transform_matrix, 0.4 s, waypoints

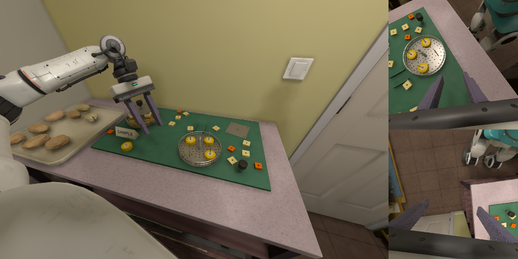R 400 -300 263, 0 0 -100, 0 100 0, 128. L 384 372 139, -5 -43 -90, -99 11 0, 52. Base. Head 32 39. Camera 143 45 432, 66 41 -63, 52 -85 0
right matrix: -1.000 -0.001 -0.002 0.400 -0.001 1.000 -0.002 -0.300 0.002 -0.002 -1.000 0.263; gripper: 0.128
left matrix: -0.097 -0.994 -0.051 0.384 -0.898 0.109 -0.426 0.372 0.429 0.005 -0.903 0.139; gripper: 0.052
base: 0.000 0.000 0.000
head: 0.550 0.682

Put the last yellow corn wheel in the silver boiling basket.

left matrix: 0.103 -0.994 -0.043 0.377 -0.941 -0.083 -0.329 0.393 0.324 0.074 -0.943 0.142; gripper: 0.056
